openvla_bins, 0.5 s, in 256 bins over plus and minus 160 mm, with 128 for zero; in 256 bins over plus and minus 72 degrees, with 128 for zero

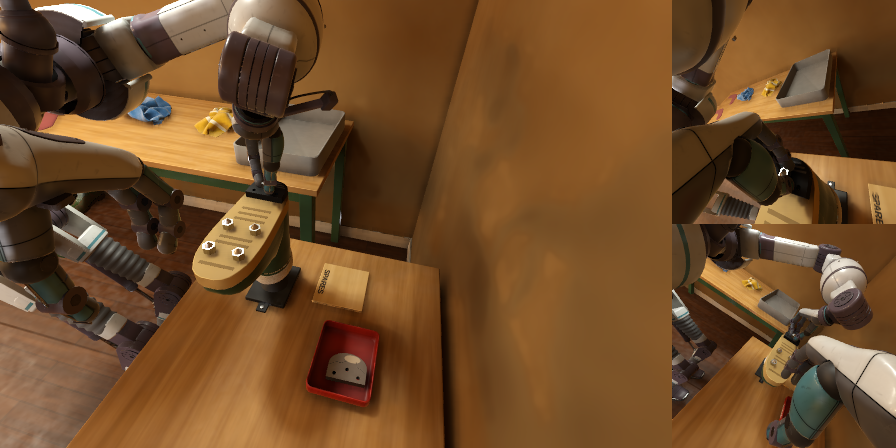R -214 43 306, -6 77 63, 22 -61 76, 72, tips 21 12 153, 30 105 155, 6 104 154. L -137 -87 615, -5 77 63, 41 60 -69, 7, tips 21 -42 153, 33 -68 155, 8 -71 155. Camera 632, 5 -77 -64

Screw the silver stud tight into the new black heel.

128 128 128 128 128 128 155 128 128 128 128 128 128 128 128 128 128 125 126 127 141 139 0 128 128 128 128 128 128 128 128 128
